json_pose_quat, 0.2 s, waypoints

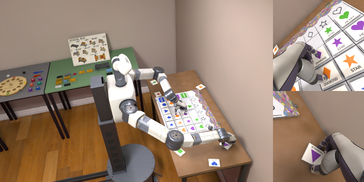R 698 -380 15, 0 0 -100, 87 50 0, 35, tips 15 12 125, 15 80 125, 6 44 71, -10 41 63, -22 39 57. L 477 -18 38, -12 0 -99, -99 0 12, 40, tips 15 -10 125, 15 -85 126, 6 -43 74, -10 -40 66, -22 -39 59. Base. Camera 47 -1416 1474, 6 78 -63, 98 -16 -11
{"right": {"position": [0.698, -0.380, 0.015], "rotation": [0.001, -0.502, -0.865, -0.001], "gripper": 0.035, "thumb": [0.015, 0.012, 0.125], "index": [0.015, 0.080, 0.125], "middle": [0.006, 0.044, 0.071], "ring": [-0.010, 0.041, 0.063], "little": [-0.022, 0.039, 0.057]}, "left": {"position": [0.477, -0.018, 0.038], "rotation": [0.043, 0.705, -0.707, -0.042], "gripper": 0.040, "thumb": [0.015, -0.010, 0.125], "index": [0.015, -0.085, 0.126], "middle": [0.006, -0.043, 0.074], "ring": [-0.010, -0.040, 0.066], "little": [-0.022, -0.039, 0.059]}, "base": [0.000, 0.000, 0.000]}

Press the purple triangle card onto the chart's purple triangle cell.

{"right": {"position": [0.698, -0.381, 0.016], "rotation": [0.001, -0.503, -0.865, 0.000], "gripper": 0.033, "thumb": [0.015, 0.014, 0.125], "index": [0.015, 0.079, 0.126], "middle": [0.006, 0.044, 0.072], "ring": [-0.010, 0.041, 0.064], "little": [-0.021, 0.039, 0.057]}, "left": {"position": [0.473, -0.002, 0.050], "rotation": [0.041, 0.710, -0.702, -0.040], "gripper": 0.051, "thumb": [0.015, -0.002, 0.125], "index": [0.015, -0.091, 0.126], "ring": [-0.010, -0.041, 0.065], "little": [-0.021, -0.039, 0.059]}}
